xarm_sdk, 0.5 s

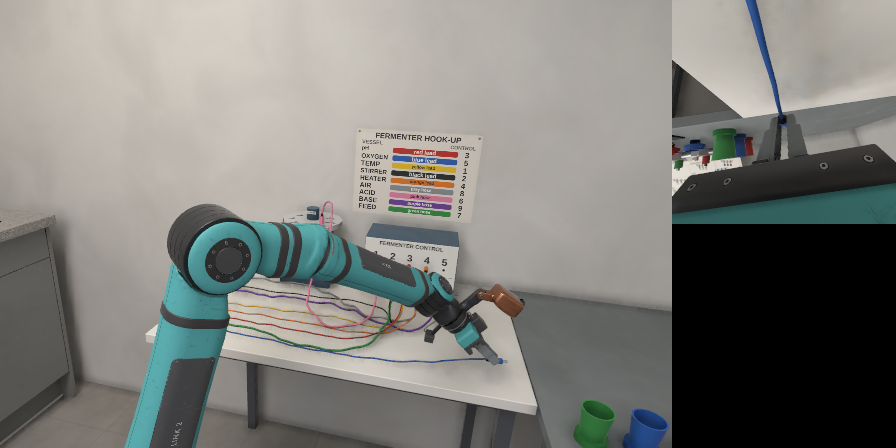R 641 -556 52, 17 -71 -68, 97 25 -1, 10. Camera -336 -468 652, 91 30 -30, 33 -94 4
arm.set_servo_cartesian([640.7, -555.6, 52.1, -178.8, 46.9, 105.2])
arm.set_gripper_position(76)

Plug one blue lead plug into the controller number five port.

arm.set_servo_cartesian([722.6, -536.8, 97.9, -178.5, 41.1, 128.0])
arm.set_gripper_position(0)
